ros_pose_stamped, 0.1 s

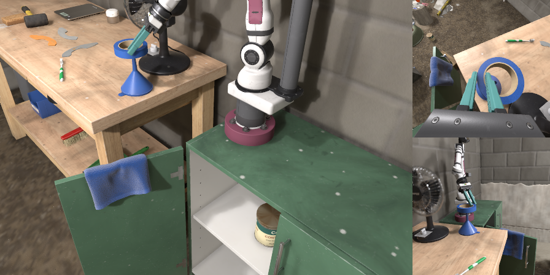R 216 -345 1049, 54 -36 -76, -55 -83 0, 19. Camera 816 633 1540, -55 -57 -60, -73 69 1
pose: {position: {x: 0.2160, y: -0.3446, z: 1.0495}, orientation: {x: 0.897, y: -0.271, z: 0.334, w: 0.100}}
gripper: {position: 0.0187}

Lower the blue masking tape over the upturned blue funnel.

pose: {position: {x: 0.2156, y: -0.3404, z: 1.0215}, orientation: {x: 0.898, y: -0.270, z: 0.333, w: 0.100}}
gripper: {position: 0.0004}
